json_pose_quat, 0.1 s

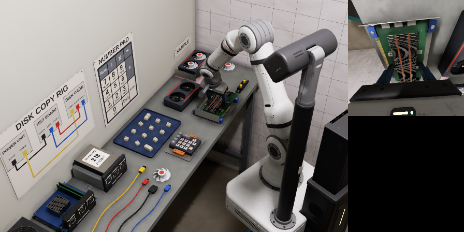R 535 -116 51, 10 -31 -94, 94 34 -1, 68. Base. Camera -601 993 1328, 60 -46 -66, -63 -77 -4
{"arm": {"position": [0.535, -0.116, 0.051], "rotation": [0.133, 0.568, 0.806, -0.099], "gripper": 0.068}, "base": [0.000, 0.000, 0.000]}

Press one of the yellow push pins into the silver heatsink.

{"arm": {"position": [0.537, -0.127, 0.075], "rotation": [0.133, 0.535, 0.829, -0.091], "gripper": 0.064}}
